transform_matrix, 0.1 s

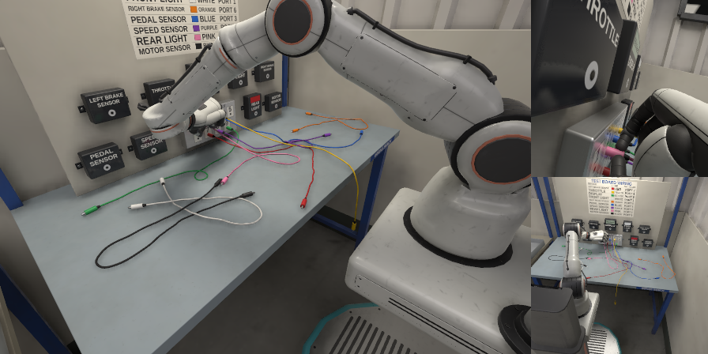R 845 -39 97, 47 -47 -75, 1 -85 53, 0, tips 24 50 154, 26 77 156, 9 62 91, -14 58 81, -31 58 74. Base. Camera 85 503 422, 57 -64 -52, -76 -65 -2
matrix: 0.883 0.013 0.469 0.845 0.260 -0.845 -0.467 -0.039 0.390 0.534 -0.750 0.097; gripper: 0.000; thumb: 0.024 0.050 0.154; index: 0.026 0.077 0.156; middle: 0.009 0.062 0.091; ring: -0.014 0.058 0.081; little: -0.031 0.058 0.074
base: 0.000 0.000 0.000

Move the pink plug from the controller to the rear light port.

matrix: 0.883 0.013 0.468 0.840 0.260 -0.845 -0.467 -0.039 0.390 0.534 -0.750 0.097; thumb: 0.027 0.068 0.146; index: 0.030 0.058 0.145; middle: 0.009 0.063 0.090; ring: -0.015 0.060 0.080; little: -0.030 0.059 0.073
